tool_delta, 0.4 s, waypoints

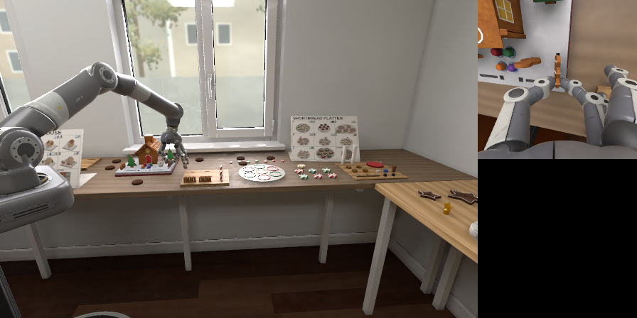R -395 435 1274, -20 98 6, 98 20 3, 2, tips 0 -14 176, 30 94 176, 0 11 178, -30 95 176. Base. Camera 505, 0 32 95, 100 1 0

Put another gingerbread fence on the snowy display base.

R502502505497500500498t500505498i500500500m500492496r500500500 B500500500
